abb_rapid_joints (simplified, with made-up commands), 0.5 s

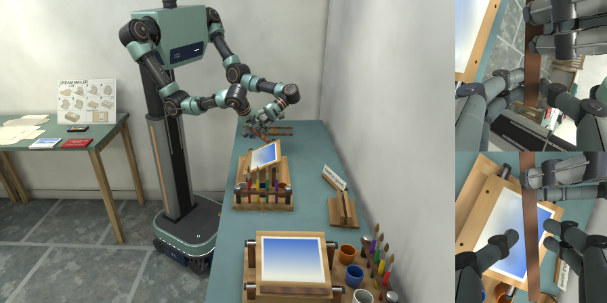R joints 22 -7 87 26 -104 -54, 540 -67 209, 5 53 -85, 42 76 50, 28, tips 0 -23 145, 12 22 147, -12 22 147. L joints 35 -9 51 49 -108 74, 493 -27 204, -42 -76 -50, -25 -43 87, 11, tips 0 15 144, 12 -13 146, -12 -13 146. Torso joints 865. Base. Camera 1153 -1072 767, -54 69 -48, 81 58 -6
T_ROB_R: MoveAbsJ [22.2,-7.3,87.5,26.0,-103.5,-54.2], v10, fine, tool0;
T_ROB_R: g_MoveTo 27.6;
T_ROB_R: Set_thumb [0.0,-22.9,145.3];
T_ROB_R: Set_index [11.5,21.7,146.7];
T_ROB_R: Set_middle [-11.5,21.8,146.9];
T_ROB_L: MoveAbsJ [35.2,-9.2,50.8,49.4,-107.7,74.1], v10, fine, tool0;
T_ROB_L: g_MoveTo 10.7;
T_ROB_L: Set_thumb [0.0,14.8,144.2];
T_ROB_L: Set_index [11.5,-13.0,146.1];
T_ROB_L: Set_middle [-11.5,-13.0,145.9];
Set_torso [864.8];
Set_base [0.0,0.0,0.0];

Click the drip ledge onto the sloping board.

T_ROB_R: g_MoveTo 7.2;
T_ROB_R: Set_thumb [0.0,-12.6,145.3];
T_ROB_R: Set_index [11.5,11.7,146.8];
T_ROB_R: Set_middle [-11.5,9.9,147.0];
T_ROB_L: g_MoveTo 0.0;
T_ROB_L: Set_thumb [0.0,-13.4,129.1];
T_ROB_L: Set_index [11.5,12.8,132.3];
T_ROB_L: Set_middle [-11.5,11.9,133.0];
